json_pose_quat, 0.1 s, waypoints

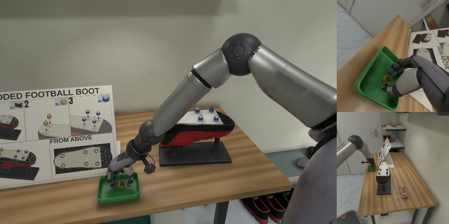R 527 90 25, 0 0 -100, 68 73 0, 26, tips 13 20 104, 20 59 105, 5 59 106, -8 33 55. Base. Camera 101 304 510, 64 -61 -47, -70 -72 0
{"arm": {"position": [0.527, 0.090, 0.025], "rotation": [0.001, 0.364, 0.931, 0.000], "gripper": 0.026, "thumb": [0.013, 0.020, 0.104], "index": [0.020, 0.059, 0.105], "middle": [0.005, 0.059, 0.106], "ring": [-0.008, 0.033, 0.055]}, "base": [0.000, 0.000, 0.000]}

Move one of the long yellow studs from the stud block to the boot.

{"arm": {"position": [0.527, 0.090, 0.111], "index": [0.019, 0.059, 0.105], "middle": [0.006, 0.059, 0.106], "ring": [-0.008, 0.034, 0.055]}}
